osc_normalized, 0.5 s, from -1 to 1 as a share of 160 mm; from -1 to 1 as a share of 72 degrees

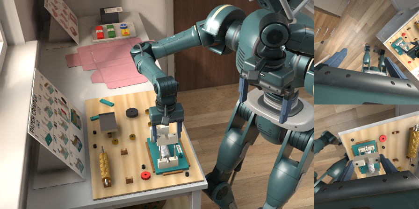R 412 -140 169, 0 -1 -100, 87 -50 0, 73. L 405 217 478, 0 0 -100, 0 -100 0, 110. Base. Camera 1103 657 1065, -51 -63 -58, -75 66 -4

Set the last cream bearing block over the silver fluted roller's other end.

[-0.003, -0.004, -0.066, 0.000, 0.000, 0.000, -0.13, 0.000, 0.000, 0.000, 0.000, 0.000, 0.000, -1.00, 0.000, 0.000, 0.000]
